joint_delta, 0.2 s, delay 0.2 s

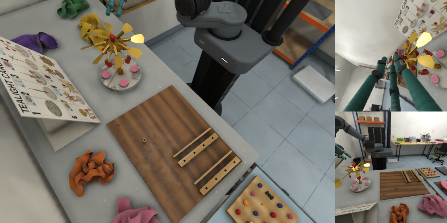R joints 39 46 42 108 6 129 7, 423 -256 286, 71 70 -11, 57 -66 -49, 28. Torso joints 714. Base. Camera 708 310 700, -35 -29 -89, -75 66 8

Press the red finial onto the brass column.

R510491495494490520496500 B500500500
